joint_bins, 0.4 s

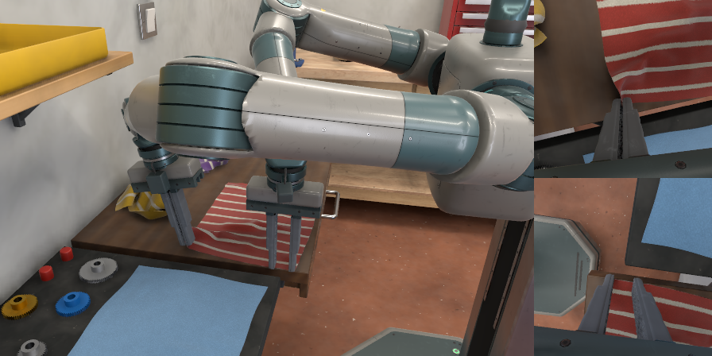R joints 107 -14 -109 100 -77 65 19, 401 201 824, 1 0 -100, 100 0 1, 26. L joints 105 31 -116 92 112 -78 -36, 599 183 838, -21 0 -98, -98 0 21, 2. Torso joints 595. Base. Camera 296 859 1333, 18 -88 -45, -98 -21 1

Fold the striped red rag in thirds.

129 131 128 133 127 127 131 53 128 126 129 128 128 128 130 0 128 128 128 128
